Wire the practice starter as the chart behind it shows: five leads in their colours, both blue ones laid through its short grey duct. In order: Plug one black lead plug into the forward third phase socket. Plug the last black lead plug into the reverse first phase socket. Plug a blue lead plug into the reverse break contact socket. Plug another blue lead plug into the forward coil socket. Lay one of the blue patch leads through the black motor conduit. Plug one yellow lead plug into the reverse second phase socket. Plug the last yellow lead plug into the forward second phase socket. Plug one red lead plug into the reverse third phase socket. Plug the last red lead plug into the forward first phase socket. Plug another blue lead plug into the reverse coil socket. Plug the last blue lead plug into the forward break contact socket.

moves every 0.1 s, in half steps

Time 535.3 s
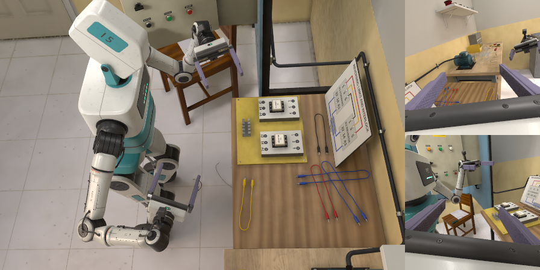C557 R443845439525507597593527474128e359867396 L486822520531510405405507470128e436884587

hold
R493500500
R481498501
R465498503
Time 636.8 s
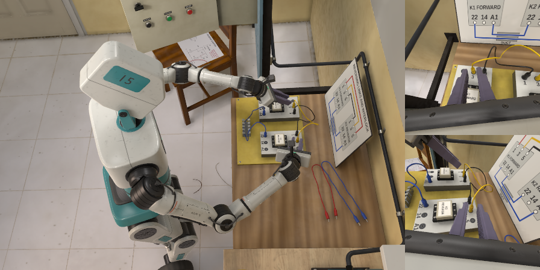C557 R557896495524554581596500472021e477874403 L553897548569571517524500403021e437859564

R494418482 L483422497
R496428491 L490432497
R498450497 L496452498
R500470500 L500472500
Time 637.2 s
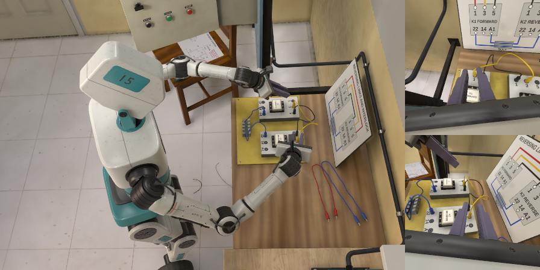C557 R556882493523554581596500472021e481870399 L551884547569571517524500403021e438854567

R501486502 L502488499
hold
L500500500
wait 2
B509500500
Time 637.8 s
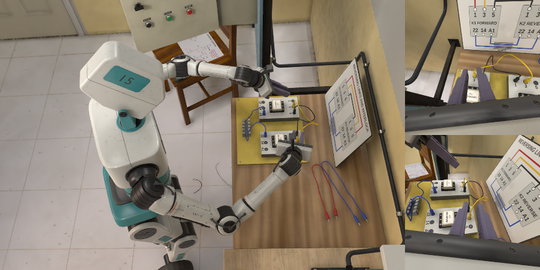C557 R556881493523554581596500472021e481869399 L551883547569571516523500403021e439853567

B525500500
B539500500
B546500500
B545500500
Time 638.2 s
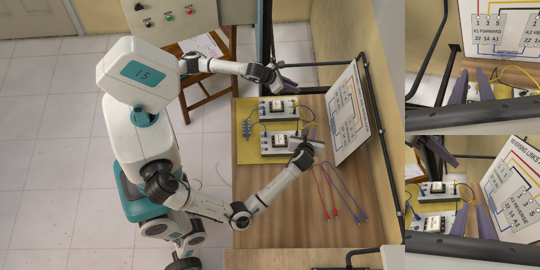C557 R570881498523554581596500472021e495869404 L565883552568571516524500403021e453853572

B536500500
B520500500
hold
hold
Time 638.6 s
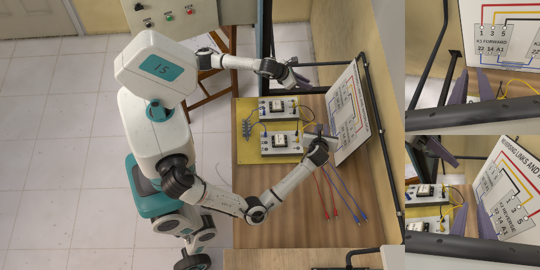C557 R581882501523554581596500472021e505869407 L575883555568571516523500403021e463853575

hold
hold
hold
hold
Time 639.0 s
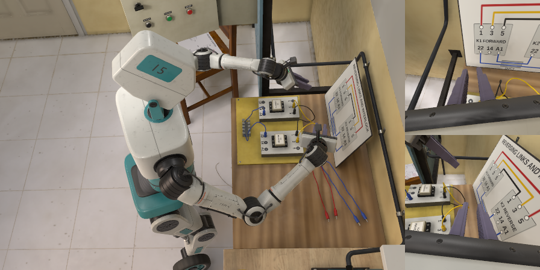C557 R580881501523554581596500472021e505869407 L574883555569571516523500403021e462853575

R499502486492500499500
R499506468479498498500
R499510441463496497500
R501514413445496496500
